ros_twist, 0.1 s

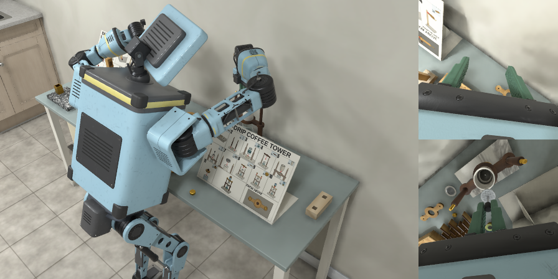R 565 -107 298, 2 0 -100, -32 -95 0, 11. L 528 467 373, 63 31 -71, 44 -90 0, 68. Base. Camera -627 -1024 1207, 57 55 -61, 68 -74 -3

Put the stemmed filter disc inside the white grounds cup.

right_twist: {linear: {x: 0.005, y: -0.001, z: 0.003}, angular: {x: -0.01, y: 0.00, z: -0.08}}
right_gripper: {position: 0.000}
left_twist: {linear: {x: 0.000, y: 0.000, z: 0.000}, angular: {x: 0.00, y: 0.00, z: 0.00}}
left_gripper: {position: 0.068}
cmd_vel: {linear: {x: 0.000, y: 0.000}, angular: {z: 0.00}}
